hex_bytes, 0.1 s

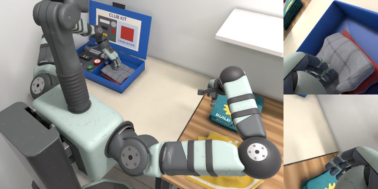R 260 659 639, 1 100 -1, 5 1 100, 39, tips 13 13 105, 18 65 106, 3 65 105, -11 65 102. L -179 812 1047, -8 99 6, -86 -10 50, 35, tips 13 -15 104, 17 -63 105, 4 -63 105, -11 -62 102. Base. Camera 853, -1 70 71, 100 1 0

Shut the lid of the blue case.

80080080080080080084D8008008008008008008008008008008008007FE80A7AB8008008009158007EE801800800800800800800800800800800800800
